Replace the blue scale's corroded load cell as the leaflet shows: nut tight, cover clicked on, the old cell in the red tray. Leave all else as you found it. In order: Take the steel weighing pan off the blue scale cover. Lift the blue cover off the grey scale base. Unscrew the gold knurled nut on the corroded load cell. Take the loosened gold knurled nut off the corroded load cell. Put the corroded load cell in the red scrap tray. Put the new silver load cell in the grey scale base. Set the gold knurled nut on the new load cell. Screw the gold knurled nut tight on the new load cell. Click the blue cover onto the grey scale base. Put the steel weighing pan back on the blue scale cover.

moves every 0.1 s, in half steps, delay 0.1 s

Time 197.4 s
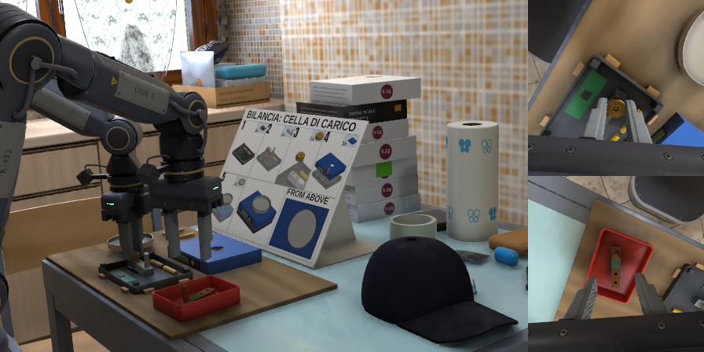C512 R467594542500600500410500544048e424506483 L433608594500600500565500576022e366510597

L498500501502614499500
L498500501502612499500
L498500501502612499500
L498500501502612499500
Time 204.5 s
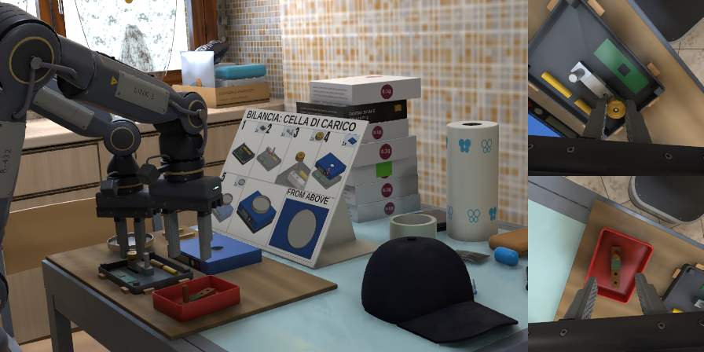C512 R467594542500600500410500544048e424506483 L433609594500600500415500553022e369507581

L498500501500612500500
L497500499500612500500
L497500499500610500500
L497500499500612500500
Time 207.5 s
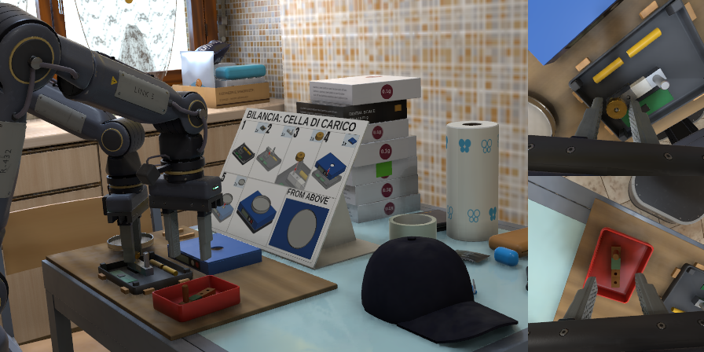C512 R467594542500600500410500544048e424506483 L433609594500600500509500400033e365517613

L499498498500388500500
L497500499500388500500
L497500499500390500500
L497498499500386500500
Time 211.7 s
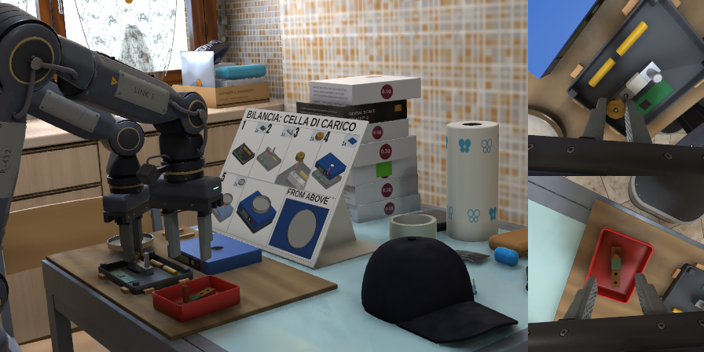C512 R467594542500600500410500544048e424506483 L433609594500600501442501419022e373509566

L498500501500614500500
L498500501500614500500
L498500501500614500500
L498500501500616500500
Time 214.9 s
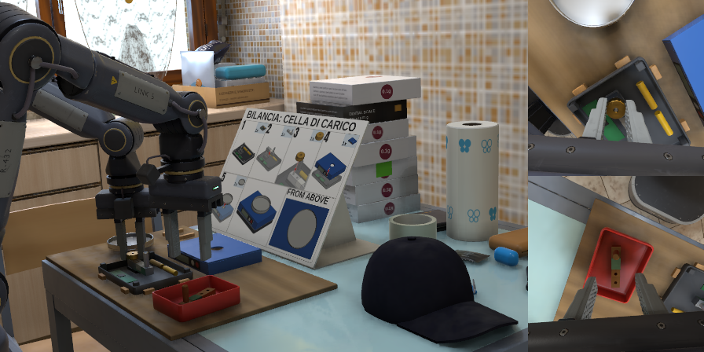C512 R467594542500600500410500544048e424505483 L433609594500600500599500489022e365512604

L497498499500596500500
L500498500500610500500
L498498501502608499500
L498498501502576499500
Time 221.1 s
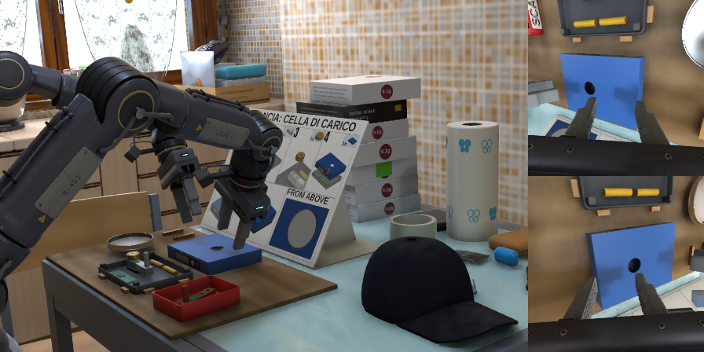C512 R480601593473588539449452572048e449525512 L460599620528588462451547573048e376522612

L500514500
hold
L499498498500500500500
hold
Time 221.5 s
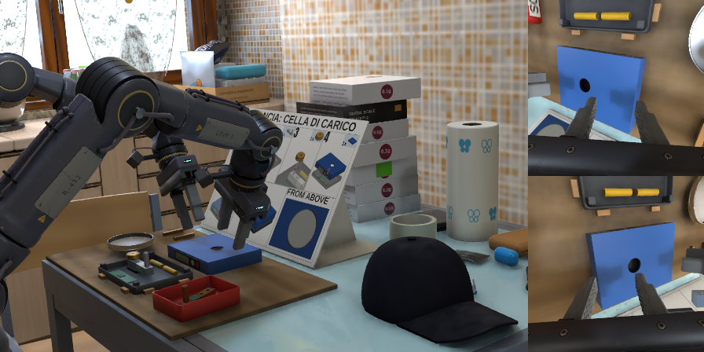C512 R480601593473588539449452572048e449525512 L461601620528588461449548571048e376523613

hold
R499504498 L499504498
R498512501 L499512498
R498524501 L501524497
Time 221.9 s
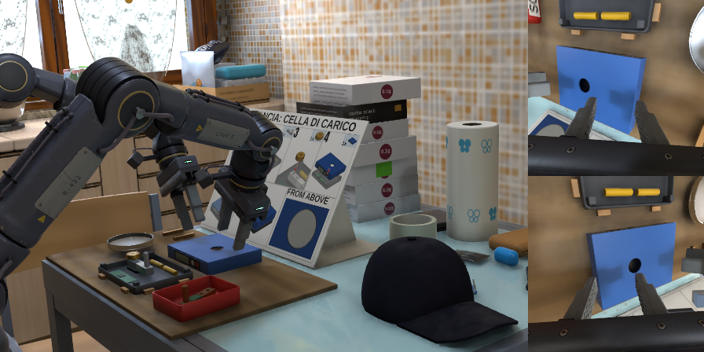C512 R480603593472588539449452572048e449525512 L461603620528588461449548571048e377523613

R498532501 L502532496500502500500
R497534502 L502536496
R496530505 L501532494
R494522506 L503520493
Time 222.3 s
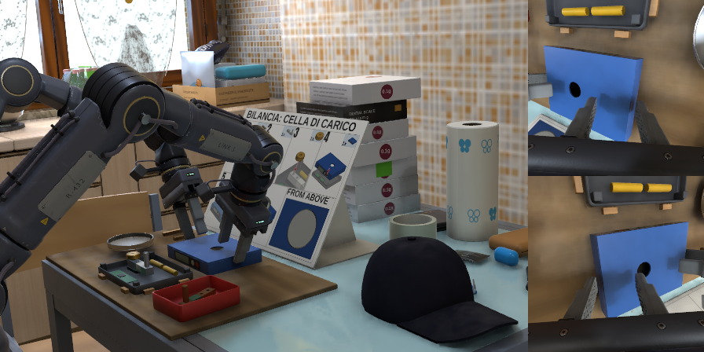C512 R480610594472588539449452572048e451527513 L462610619528588461449548572048e379526614

R493512507 L506510491
R491502508 L505502490
R491500508 L504500491
R491498508 L504500488
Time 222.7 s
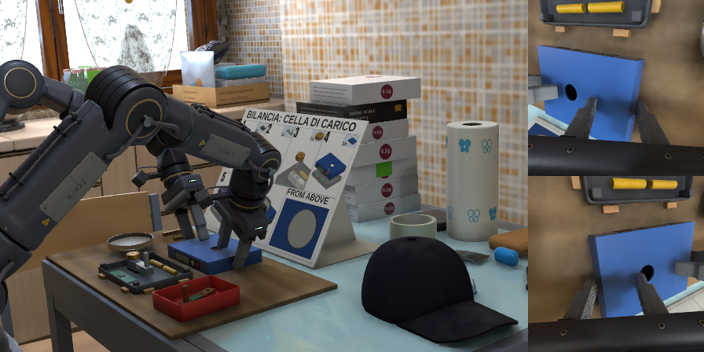C512 R479611595473588539449453572049e451528515 L462611618527588462449547572049e380526614

R490498511
L506500487
hold
hold
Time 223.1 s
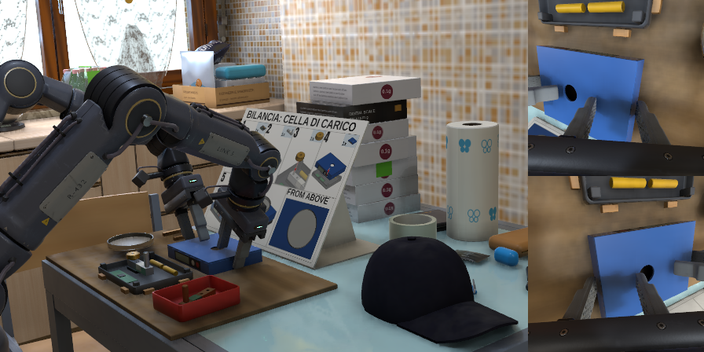C512 R479611595474589538449454572049e451528515 L462611618527589463448546572049e380526613

R491486508 L504486488
R489470509 L504470488
R488444507 L503444486
R484426505 L499428484
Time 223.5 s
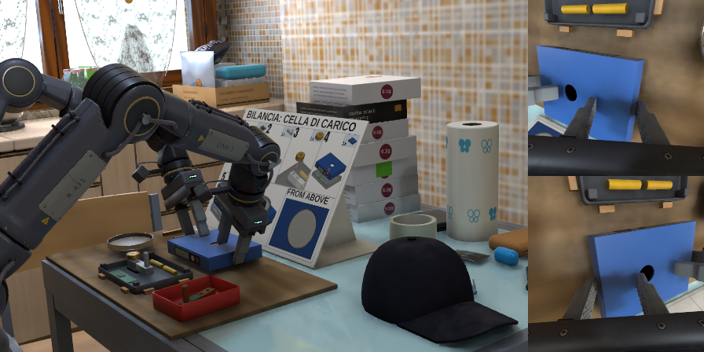C512 R479606595474589538449454573049e449526514 L462606618527589463448546572049e379525612

R474426495 L487428475
R457442484 L472442463
R434462470 L449462449
R417480457 L432480436
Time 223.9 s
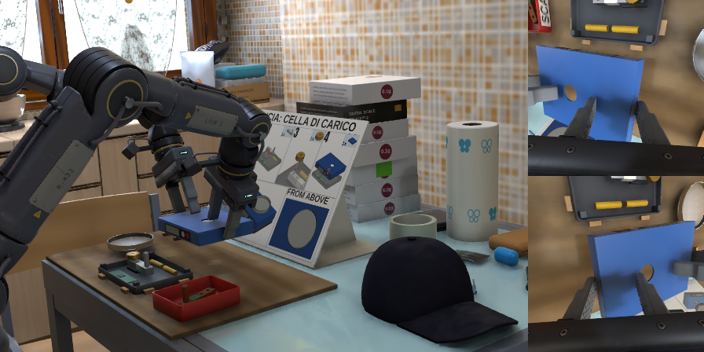C512 R473594590474589538449454573049e443519508 L456595614527589463448546572049e370517609

R407492449 L422490428
R407496449 L422496428
R412502453 L424502432
R418508459 L432508436496500498500
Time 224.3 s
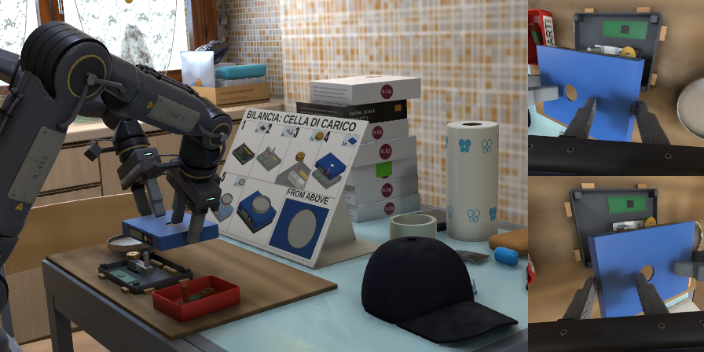C512 R456594579474589538449454573049e434510495 L439594602527589463448546572049e355509604

R440522472 L453522451
R458532486 L472534466
R476532499 L492532479
R484524505 L500524486
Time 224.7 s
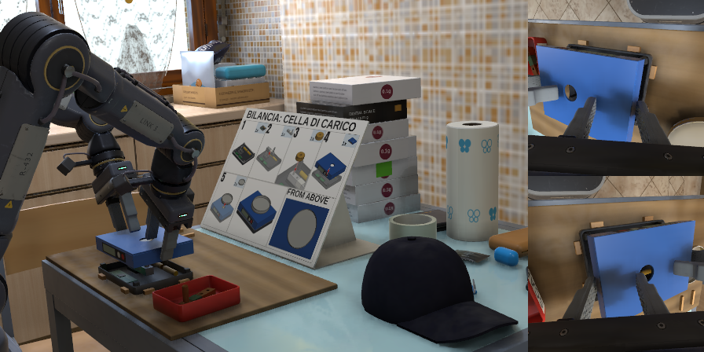C512 R448601573474589538449454572049e432509491 L432601597527589463448546572050e350507604

R488512507504498502500 L503512486
R491502508
L503498486
L504498488
hold
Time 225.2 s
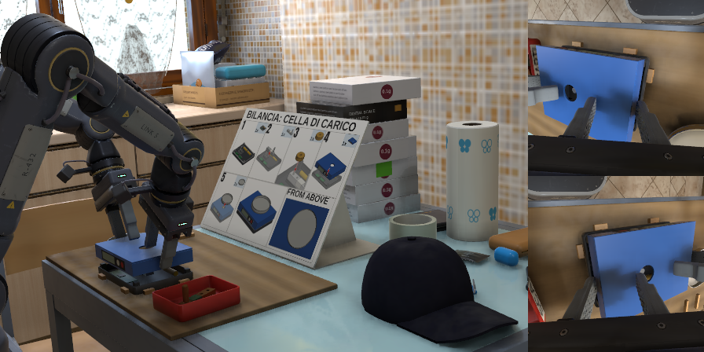C512 R448602573474589538448454572049e432509492 L431602597527589463448546572049e351508604

R489500509 L504500488
R489504509 L504502488
R488510507 L504508488
R488512507 L504512488
R491514508 L504514488e514502500
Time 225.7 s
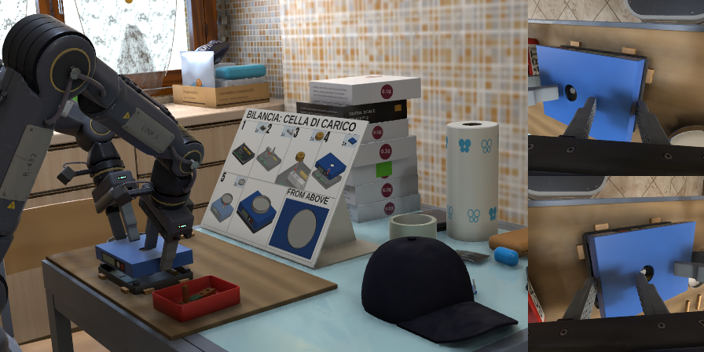C512 R448604573474589537448454572049e433510493 L431604597527589463448546572050e352508604

R491514508 L504514488
R491512508 L504512488
R491508508 L504508488
R489506509 L504506488
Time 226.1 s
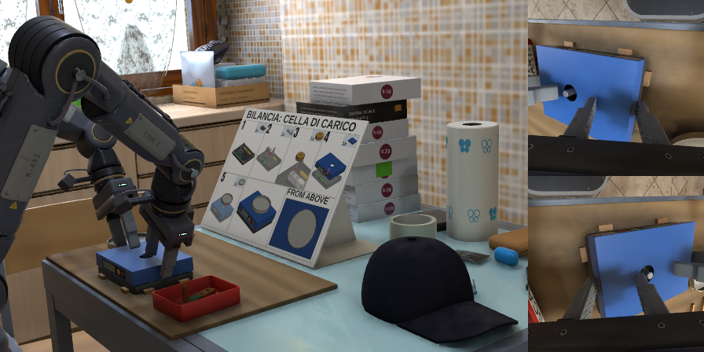C512 R448607573474589538448454572049e434510494 L431607597527589463448546572049e354508604

hold
hold
hold
R490504511
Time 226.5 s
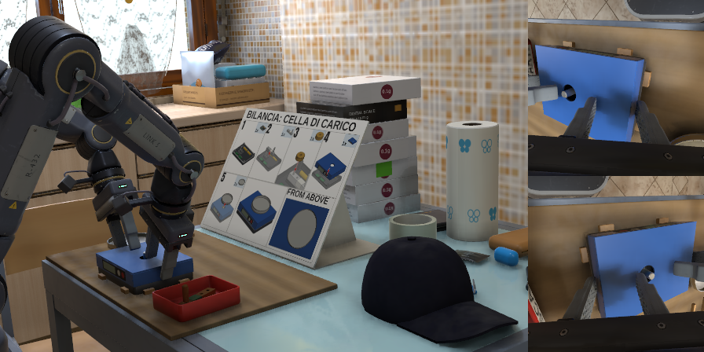C512 R448607573474589537448454572049e434510494 L431607597527589463448546572049e354508604

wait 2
R489500509 L503500489
R489496509 L503496489
R489494509 L503494489
R489490509 L503490489
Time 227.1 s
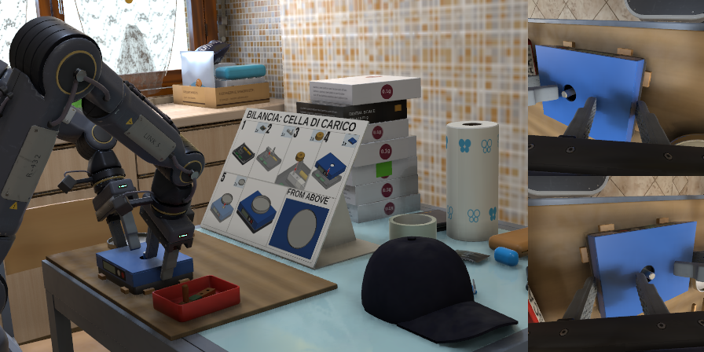C512 R448607573474589537448454572049e434510494 L431607597527589463448546572049e354508604

hold
hold
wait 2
R492498510 L504496491
R493500507 L502498492
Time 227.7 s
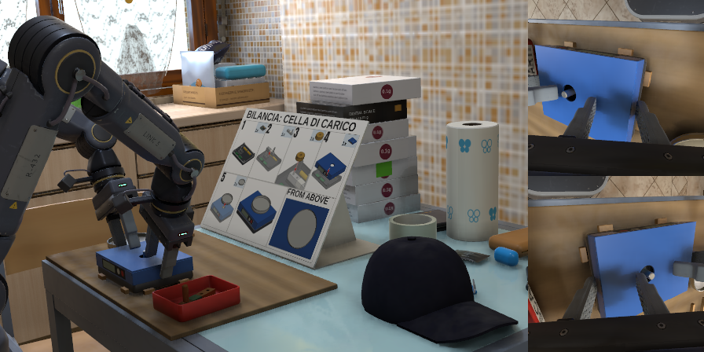C512 R448606573474589537448454572049e434510494 L431607597527589463448546572049e354508604

R494500506 L500500496
R497498499 L495496503
R503492493 L489488509
R510474482 L485470521500502500500
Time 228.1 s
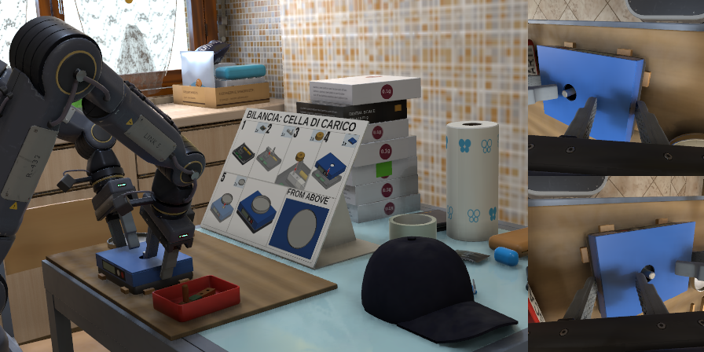C512 R448606573473588538448453572048e434510493 L431606598528588462449547572048e352508605

R518458472 L483458529504506500500
R527448460 L484458538513512502500
R537444449501500502540 L485468547521520503540
R545450436500500500540 L489486554528530506540
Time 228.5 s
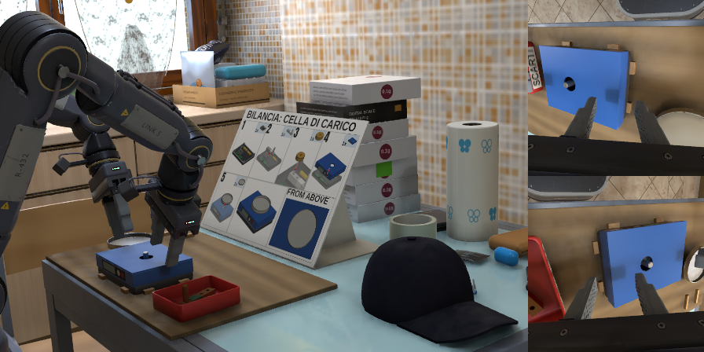C512 R454596565472588539449452571048e430508485 L427598606524591467455541580048e348507604

R552458428500500500540 L494500558533536508540
R551466426500500500540 L495508560535538511540
R547470431498500501540 L494508563533540512540
R535478447498500501540 L493506561530538514530
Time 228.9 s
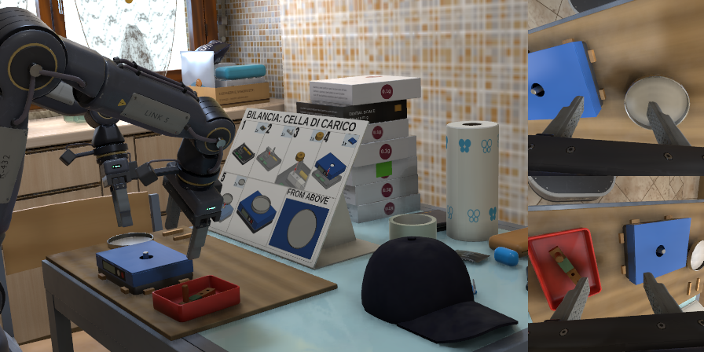C512 R466588548472588539449452571088e427507478 L426599620509599487481514597101e353508604

R520486468500500500528 L493504554527534514500
R509492485 L495504541521526511500
L495502526514518508500
L497500514
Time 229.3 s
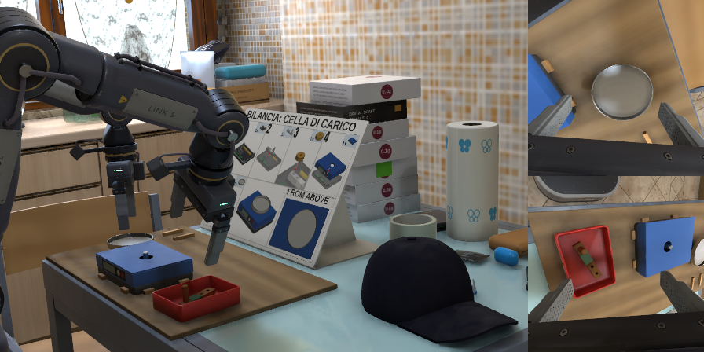C512 R468587545472588539449452571110e426507477 L425600628501600499497501600110e358509604

hold
L497498499500500500500
hold
L499500498
L500508500
L500518500
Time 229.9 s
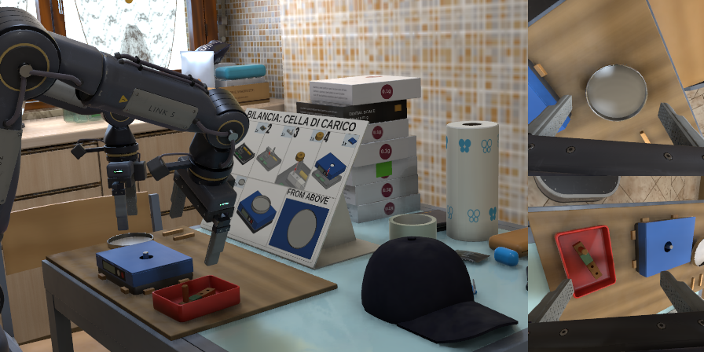C512 R468587546472588539449452571110e426507477 L426600628500600500498500600110e358509604

L497532499
L497542499
L498546501
L498540501
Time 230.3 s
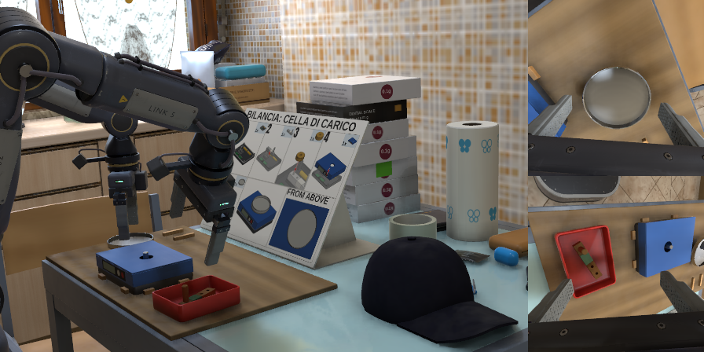C512 R468587546472588539449452571110e426507477 L426609628500600500498500600110e362511605

L497528499
L497516499
hold
hold
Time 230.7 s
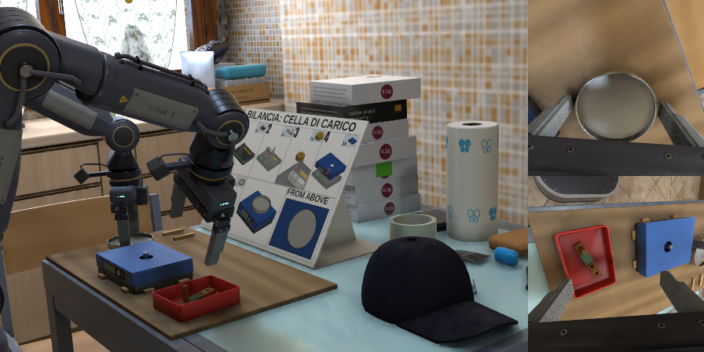C512 R468587546472588539449452571110e426507477 L425613628500600500498500600110e363512606

L499498498500500500460
L499500498500500500460
L499500498500500500460
hold
L497498499500500500460
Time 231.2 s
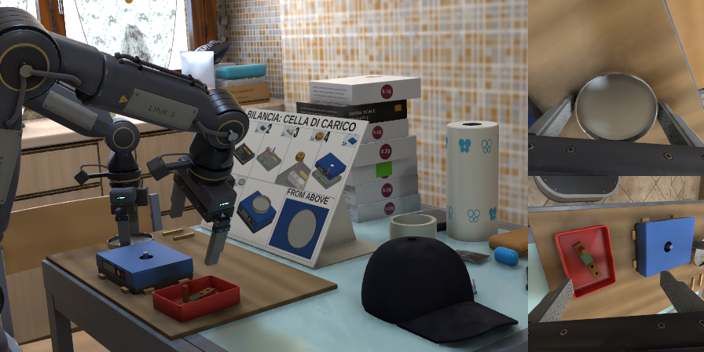C512 R468587546472588539449452571110e426507477 L426613628500600500498500600094e363512606

L497498499502500499490
L500498500502500499490
L500498500500500500490
hold
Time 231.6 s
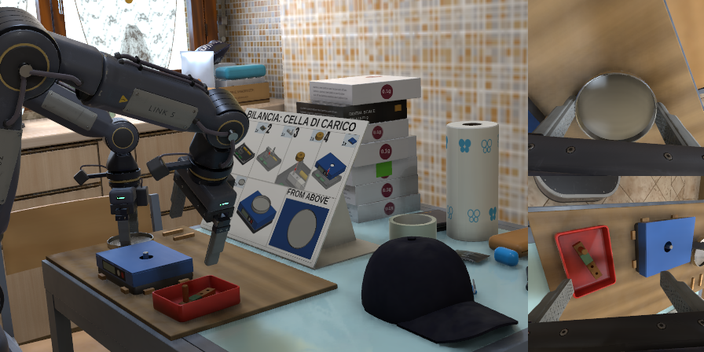C512 R468587546472588539449452571110e426507477 L426613628500600500498500600094e363512606

hold
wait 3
L497484499
L497466499
L500440496
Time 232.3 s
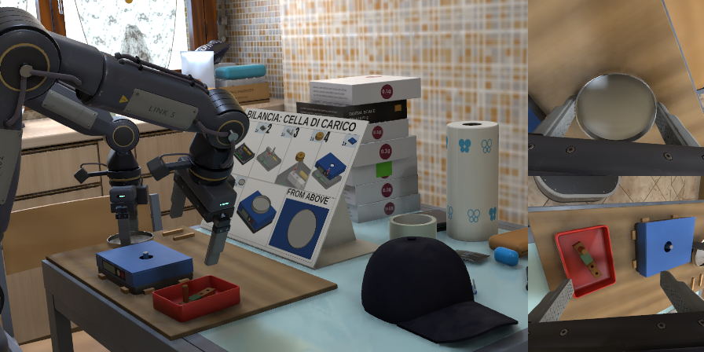C512 R468587546472588539449452571110e426507477 L425610628500600500498500600094e362511605

L501424490
L509426473
L517442452
L524466426
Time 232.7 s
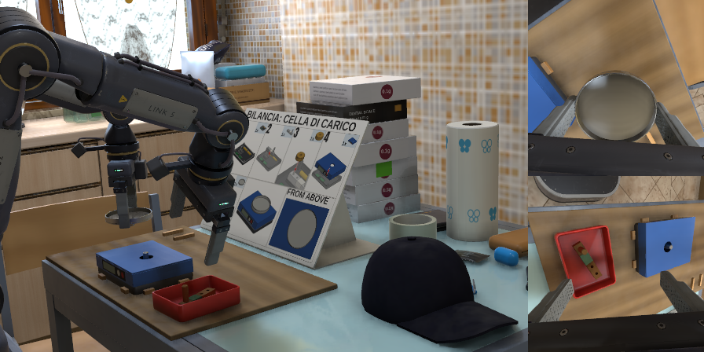C512 R468587546472588539449452571110e426507477 L427596623500600500498500600094e358508602

L530484408
L534494399
L534496399
L533496402
